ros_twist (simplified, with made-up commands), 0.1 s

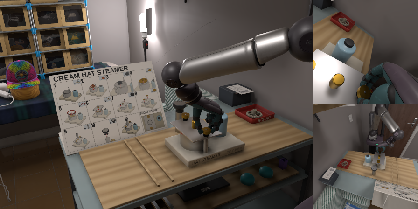R 477 126 128, 0 -1 -100, -24 -97 1, 21, tips 14 29 124, 24 64 125, 6 66 126, -10 43 56, -22 41 51. Base. Camera -161 690 586, 79 -47 -40, -52 -86 -2

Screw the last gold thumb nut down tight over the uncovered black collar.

twist: {linear: {x: 0.000, y: 0.000, z: 0.000}, angular: {x: 0.00, y: 0.00, z: 0.00}}
gripper: {position: 0.006}
thumb: {thumb_x: -0.004, thumb_y: -0.028, thumb_z: 0.014}
index: {index_x: 0.002, index_y: 0.019, index_z: 0.014}
middle: {middle_x: 0.002, middle_y: 0.017, middle_z: 0.012}
ring: {ring_x: 0.000, ring_y: 0.000, ring_z: 0.000}
little: {little_x: 0.000, little_y: 0.000, little_z: 0.000}
cmd_vel: {linear: {x: 0.000, y: 0.000}, angular: {z: 0.00}}
